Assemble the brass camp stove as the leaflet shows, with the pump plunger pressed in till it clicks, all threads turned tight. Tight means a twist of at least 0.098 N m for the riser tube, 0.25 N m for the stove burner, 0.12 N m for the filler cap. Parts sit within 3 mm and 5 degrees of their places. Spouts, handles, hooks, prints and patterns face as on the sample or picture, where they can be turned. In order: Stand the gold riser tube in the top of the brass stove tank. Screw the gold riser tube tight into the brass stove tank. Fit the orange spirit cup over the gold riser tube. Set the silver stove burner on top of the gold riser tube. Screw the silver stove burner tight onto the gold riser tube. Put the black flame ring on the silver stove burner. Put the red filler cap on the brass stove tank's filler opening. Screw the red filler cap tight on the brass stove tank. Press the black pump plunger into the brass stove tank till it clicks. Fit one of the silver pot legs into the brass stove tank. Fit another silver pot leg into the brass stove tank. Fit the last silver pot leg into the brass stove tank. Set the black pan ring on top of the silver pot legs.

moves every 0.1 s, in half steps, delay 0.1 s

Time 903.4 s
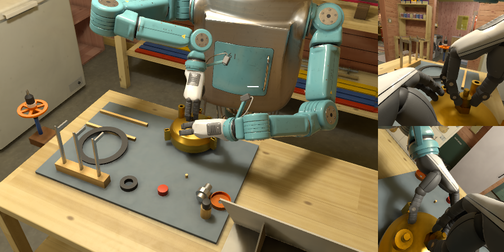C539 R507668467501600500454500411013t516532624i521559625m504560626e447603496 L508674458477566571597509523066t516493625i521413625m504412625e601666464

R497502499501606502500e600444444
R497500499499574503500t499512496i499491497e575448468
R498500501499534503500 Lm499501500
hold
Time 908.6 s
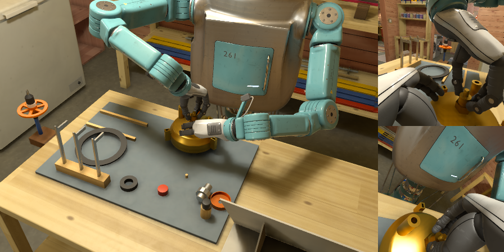C539 R506668469499600500596501529016t515529625i521558626m504562626e436605507 L509674458477566571597509523066t515494625i521413625m504412625e601666464

R499502496500608500500t501514496i499493496m500494497e463460565
R498502497499588498500t501513496i499491496e485444546 Le503506505
R498502497499570498500m501493498 Lm498501500
R498502497500560500500 Lt495502499
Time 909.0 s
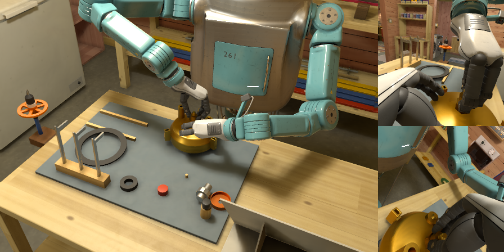C539 R506669469500600500594500465012t516533624i521558625m504562625e431595517 L509674458477566571597509524066t515493625i521413625m504412625e601666464

R498502497500558500500t500511497e508456512
R497502499501556502500e498492508
R497502499501558502500e487528506
R496502498498558501500e484552501
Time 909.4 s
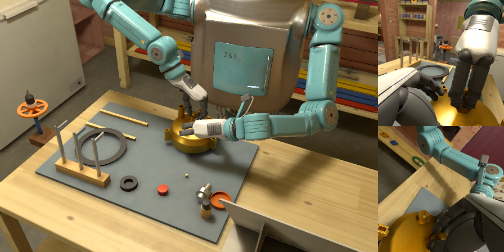C539 R507668469500600501575501434012t515533624i521558625m504562626e431593519 L509674458476566571597509523066t516493624i521413625m504412625e601666465

R496504498498568501500e489564490 Le502502503
R495502496500588500500 Lm498502500
R495502496500606500500 Lt495503500
R497502495500612500500
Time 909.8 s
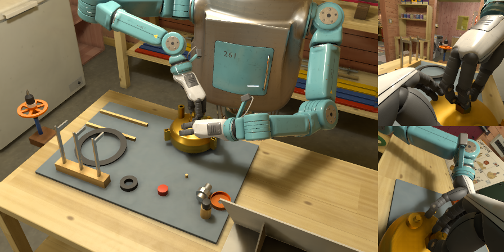C539 R507669468500600500530500405012t516533624i521558625m504562626e433602512 L509674458476566571597509524066t516493624i521413625m504412625e601666465

R495502496501612502500e581504402
R495502496499610503500e589494406 Lt494503499m499503500
R496502498499610503500e597484418 Lm499503501
R496502501501610502500e600452437
